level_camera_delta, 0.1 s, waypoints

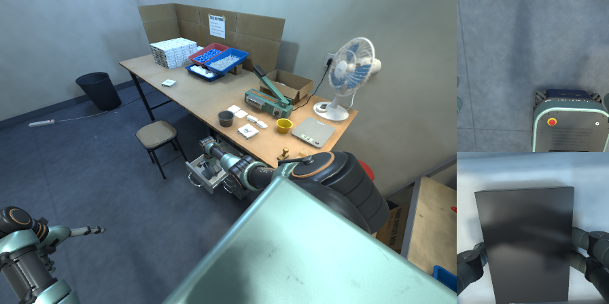R -106 797 544, 0 100 1, -71 -1 71, 67, tips 0 -46 145, 12 38 146, -12 38 146. L -516 607 97, 0 100 0, 70 0 71, 126, tips 0 75 145, 12 -74 147, -12 -74 147. Camera 815, 0 75 66, 100 0 0

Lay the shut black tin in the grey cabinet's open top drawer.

R500504500500498500485t500514499i500489498m500488498 L500499499500500500500
